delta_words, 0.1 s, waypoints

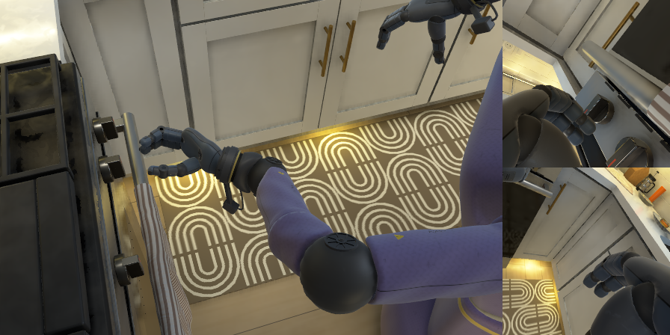R 286 576 676, 0 100 0, -88 0 47, 83, tips 17 -11 104, 26 92 107, 7 92 107. L -167 669 503, -91 -21 -35, 36 1 -93, 39, tips 17 -13 105, 26 -68 106, 7 -68 106. Camera 1500, 0 81 58, 100 0 0

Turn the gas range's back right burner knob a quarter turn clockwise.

R right 0 tipaway 0 L left 17 down 1 near 5 tipaway 1 tipright 1 close 9t500495500i500505500m500505500
